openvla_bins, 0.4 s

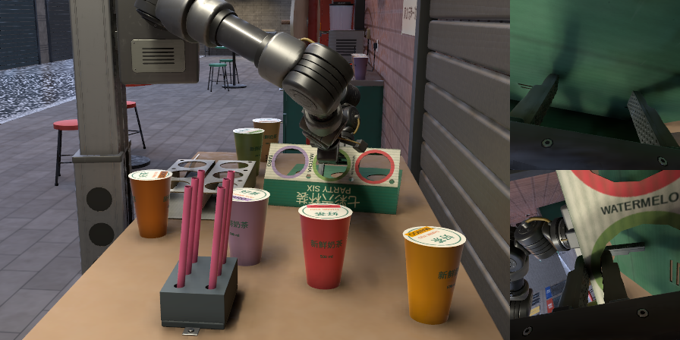R 205 -53 1615, 24 20 95, -11 98 -18, 15. L 225 40 1711, -16 89 -43, 97 6 -25, 80. Base. Camera 469, 0 -97 -24

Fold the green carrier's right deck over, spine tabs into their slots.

124 140 114 56 123 147 23 128 128 128 128 128 128 185 128 128 128
